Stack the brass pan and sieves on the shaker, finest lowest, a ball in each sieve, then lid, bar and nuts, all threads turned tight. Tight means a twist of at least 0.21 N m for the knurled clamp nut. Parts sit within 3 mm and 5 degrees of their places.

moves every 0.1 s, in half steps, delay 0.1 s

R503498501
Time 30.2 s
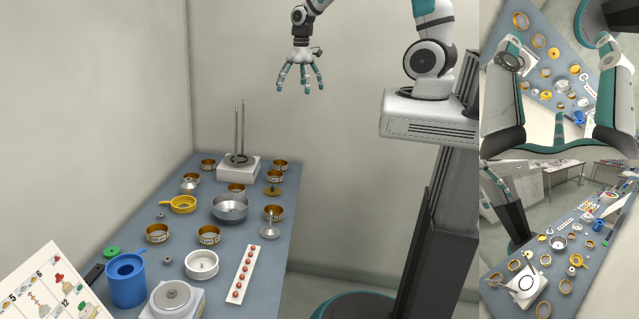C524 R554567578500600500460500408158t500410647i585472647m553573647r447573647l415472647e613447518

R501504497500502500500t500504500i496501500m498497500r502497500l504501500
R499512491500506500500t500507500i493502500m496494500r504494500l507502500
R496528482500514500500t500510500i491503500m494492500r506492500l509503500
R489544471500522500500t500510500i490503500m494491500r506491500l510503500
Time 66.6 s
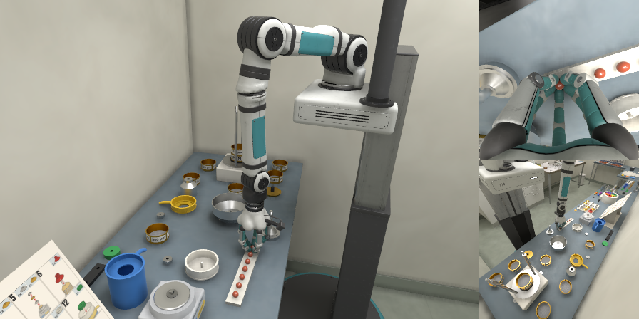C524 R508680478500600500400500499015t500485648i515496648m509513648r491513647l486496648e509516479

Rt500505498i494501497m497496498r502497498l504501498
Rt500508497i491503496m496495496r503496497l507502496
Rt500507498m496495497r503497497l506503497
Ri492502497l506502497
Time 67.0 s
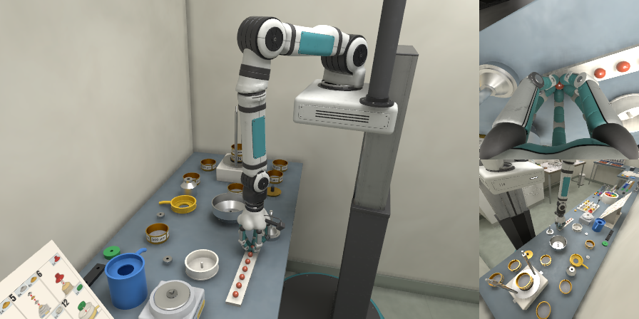C524 R508680478500600500400500499013t500486647i514496647m509512647r491512647l486496647e509516479

Ri493501497
R501496502m497494497r503496497
R501486502
R502472503
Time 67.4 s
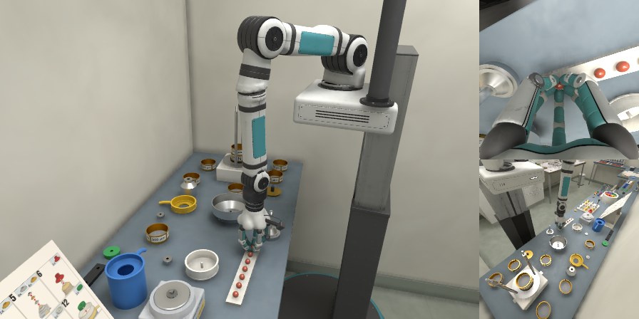C524 R508680478500600500400500499013t500486647i514496647m509513647r491512647l486496647e509516479

R502448508
R505426516
R507412531500502500500
R511408549
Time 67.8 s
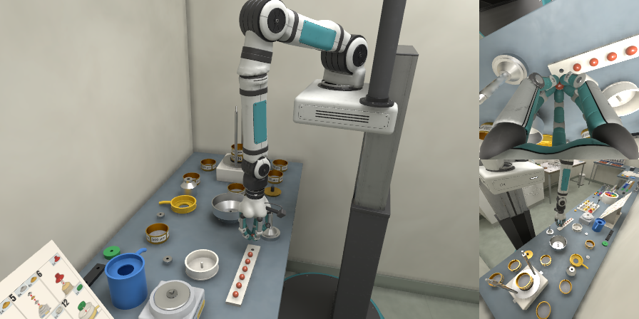C524 R508667480500600500400500500013t500486647i514496647m509513647r491512647l486496647e511505481

R514418569500504500500i492502496m497493496r504495497l508502496
R516434584t500506497m496493496
R518452595502506499500
R520466602502506499500
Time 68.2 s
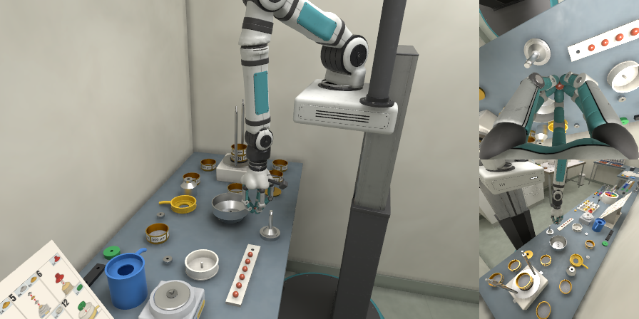C524 R511651495499600499400499502013t500486647i514496647m509512647r491512647l487496647e511488494

R520478605500506500500
R521488607500506500500
R522492609502506499500
R520490610503506501500
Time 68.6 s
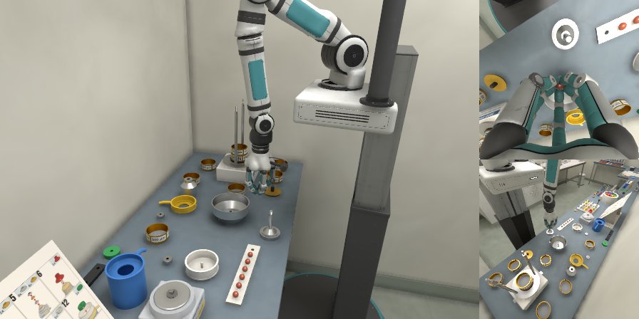C524 R515647518500600499400500507013t500486647i514496647m509512647r491512647l487496647e507483515

R520490610501506502500
R522492609500506500500
R521492607502506499500
R521490607503506501500
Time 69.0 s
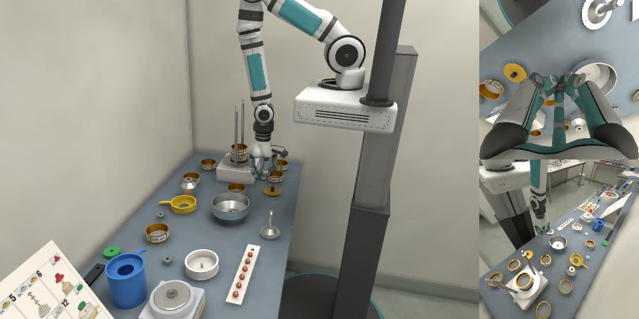C524 R519645545500600499401500512013t500486647i514496647m509512647r491512647l487496647e509481548

R519490608503506501500
R519492608502506499500
R519492608502506499500
R517490609502506499500
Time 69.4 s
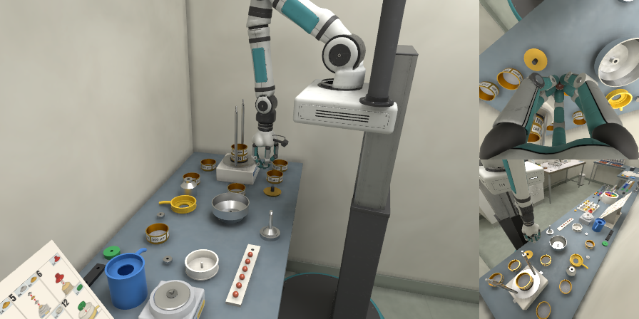C524 R524643568500600499401500516013t500486647i514496647m509512647r491512647l487496647e521479571

R517490609503506501500
R519492608500506500500
R519492608500506500500
R518490606500506500500
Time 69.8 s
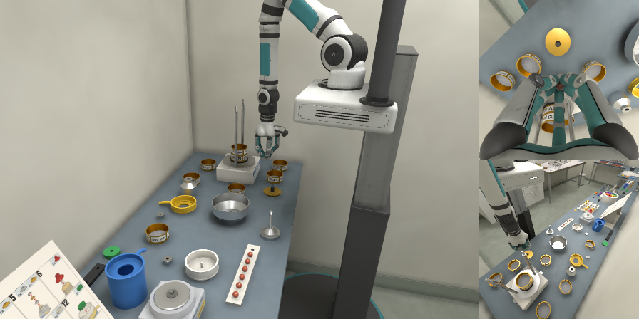C524 R527642589500600499402501520013t500486647i514496647m509512647r491512647l487496647e531478581

R513490598501506502500
R504492587501504502500
R486496577
R464496568502502499500
